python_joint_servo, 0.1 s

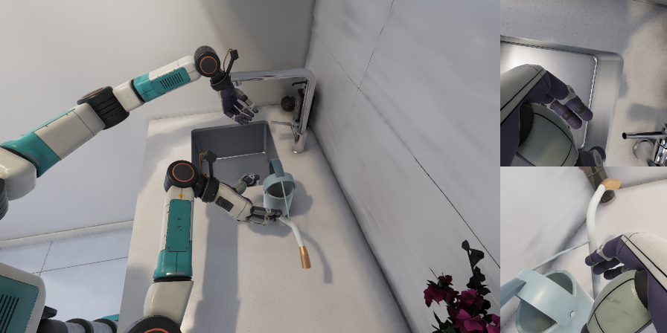R joints 68 -17 -81 72 -4 -105 170, 580 219 113, 83 36 -42, 33 -93 -14, 93, tips 15 -10 122, 21 104 119, 3 105 123, -12 106 119, -29 101 99. L joints 59 67 -37 68 80 -79 129, 598 545 124, 73 -49 -48, 25 -46 85, 30, tips 15 -25 122, 21 -70 123, 4 -71 123, -13 -71 120, -28 -73 108. Torso joints 423. Camera 498 -88 639, 8 61 -79, 99 -16 -2
right.servo_j([1.184, -0.304, -1.412, 1.250, -0.072, -1.832, 2.966])
right.gripper.move(0.093)
right.move_thumb(0.015, -0.010, 0.122)
right.move_index(0.021, 0.104, 0.119)
right.move_middle(0.003, 0.105, 0.123)
right.move_ring(-0.012, 0.106, 0.119)
right.move_little(-0.029, 0.101, 0.099)
left.servo_j([1.023, 1.176, -0.644, 1.179, 1.397, -1.385, 2.252])
left.gripper.move(0.030)
left.move_thumb(0.015, -0.025, 0.122)
left.move_index(0.021, -0.070, 0.123)
left.move_middle(0.004, -0.071, 0.123)
left.move_ring(-0.013, -0.071, 0.120)
left.move_little(-0.028, -0.073, 0.108)
torso.move(0.423)

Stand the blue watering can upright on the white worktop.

right.servo_j([1.180, -0.309, -1.429, 1.332, -0.072, -1.956, 2.989])
right.move_middle(0.003, 0.104, 0.123)
right.move_ring(-0.012, 0.105, 0.119)
right.move_little(-0.028, 0.101, 0.098)
left.servo_j([1.023, 1.176, -0.644, 1.177, 1.397, -1.385, 2.251])
left.move_thumb(0.015, -0.024, 0.122)
